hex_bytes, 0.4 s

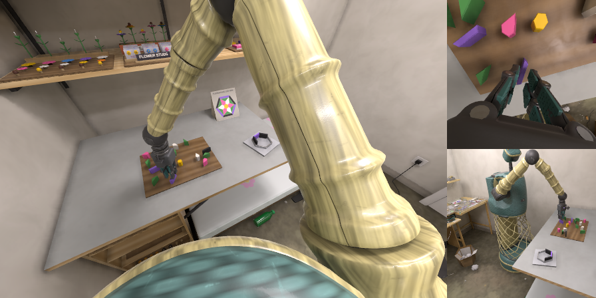R -253 578 434, -1 100 0, 99 1 -14, 19. Base. Head -10 44. Camera 653, 0 70 72, 100 0 0

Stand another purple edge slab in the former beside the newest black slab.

81C80B8EC800800800D39800800800800800
